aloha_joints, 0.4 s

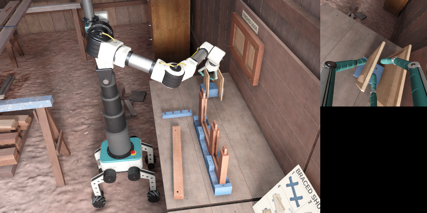R joints 69 25 -80 82 95 -59 47, 634 81 921, -2 60 -80, 100 3 0, 42, tips 0 -28 199, 24 14 199, -24 14 199. Torso joints 442. Base. Camera 254 -1545 1972, 3 79 -62, 100 -8 -5
[1.210, 0.433, -1.404, 1.434, 1.662, -1.023, 0.827, 0.24, 0.000, -0.028, 0.199, 0.024, 0.014, 0.199, -0.024, 0.014, 0.199, 0.442, 0.000, 0.000, 0.000]

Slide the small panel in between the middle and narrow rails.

[1.194, 0.415, -1.412, 1.413, 1.644, -1.012, 0.822, 0.24, 0.000, -0.028, 0.199, 0.024, 0.014, 0.199, -0.024, 0.014, 0.199, 0.442, 0.000, 0.000, 0.000]
